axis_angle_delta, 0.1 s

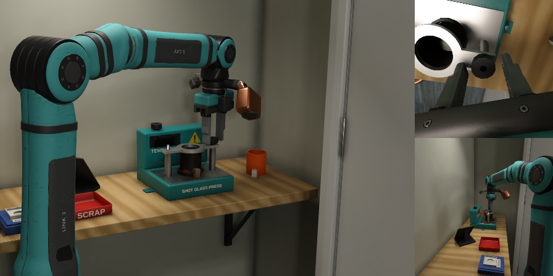R 611 -156 132, 0 1 -100, 94 -33 0, 45. Camera -1045 -707 573, 92 31 -25, 33 -94 2

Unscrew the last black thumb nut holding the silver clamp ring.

position: 0.0 0.0 -0.2; rotation: -0.12 0.14 -0.98 0.6
